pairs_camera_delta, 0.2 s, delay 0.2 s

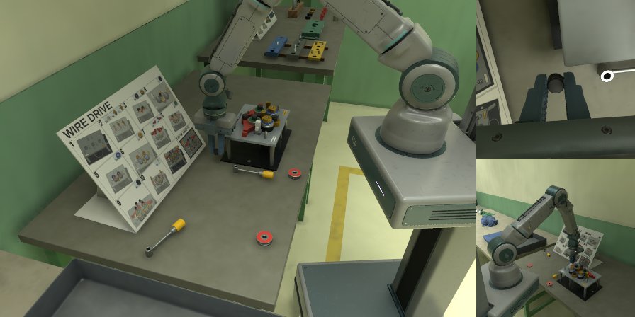R -64 -28 1098, 1 81 58, 94 19 -28, 17. Base. Camera 677, -1 -81 -58

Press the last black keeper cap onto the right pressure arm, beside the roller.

position x=-5 y=-102 z=-28 rotation rx=+0.4 ry=+27.9 rz=+19.6 grip=-17 | base forward=+0 left=+0 turn_left=+0.0
